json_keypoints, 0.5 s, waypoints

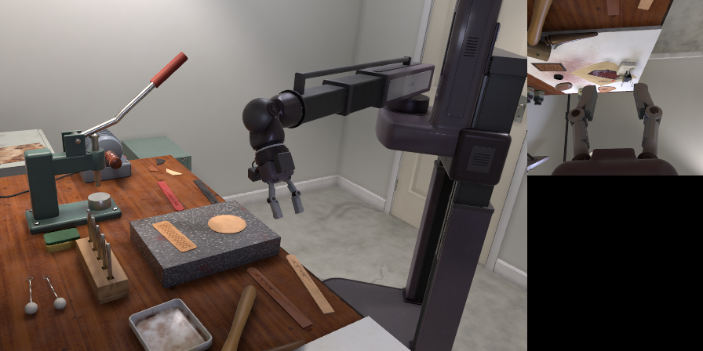R 331 829 209, -43 41 -80, -70 -71 0, 38. Camera 244 1585 589, 17 -91 -38, -98 -21 7
{"arm": {"points": [382.1, 779.2, 305.4, 351.4, 849.5, 208.7, 310.8, 808.4, 209.0]}}

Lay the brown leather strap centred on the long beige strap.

{"arm": {"points": [381.5, 779.2, 179.1, 350.8, 849.5, 82.4, 310.3, 808.3, 82.6]}}
